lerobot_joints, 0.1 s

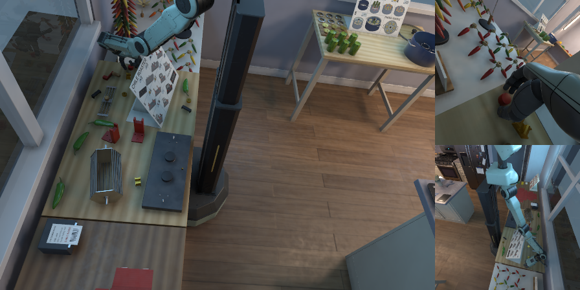R joints 35 31 38 -34 -87 121, 428 -394 22, -1 0 -100, -85 -52 1, 46, tips 20 24 149, 31 89 150, 8 89 150, -13 49 80. Torso joints 824. Base. Camera 59 1056 1352, -11 -57 -81, -99 -3 15
{"j1.pos": 35.1, "j2.pos": 30.6, "j3.pos": 38.3, "j4.pos": -33.8, "j5.pos": -86.7, "j6.pos": 120.9, "grip.pos": 40, "thumb_x.pos": 19.7, "thumb_y.pos": 23.5, "thumb_z.pos": 148.6, "index_x.pos": 30.6, "index_y.pos": 88.6, "index_z.pos": 149.8, "middle_x.pos": 8.3, "middle_y.pos": 88.6, "middle_z.pos": 149.6, "ring_x.pos": -13.4, "ring_y.pos": 48.5, "ring_z.pos": 79.8, "t1.pos": 823.5, "forward.pos": 0.0, "left.pos": 0.0, "turn_left.pos": 0.0}

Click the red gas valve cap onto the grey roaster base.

{"j1.pos": 35.2, "j2.pos": 30.5, "j3.pos": 38.5, "j4.pos": -33.7, "j5.pos": -86.8, "j6.pos": 120.8, "grip.pos": 36, "thumb_x.pos": 19.7, "thumb_y.pos": 27.0, "thumb_z.pos": 148.6, "index_x.pos": 30.6, "index_y.pos": 85.6, "index_z.pos": 149.8, "middle_x.pos": 8.3, "middle_y.pos": 85.6, "middle_z.pos": 149.6, "ring_x.pos": -13.4, "ring_y.pos": 48.5, "ring_z.pos": 80.6, "t1.pos": 823.5, "forward.pos": 0.0, "left.pos": 0.0, "turn_left.pos": 0.0}
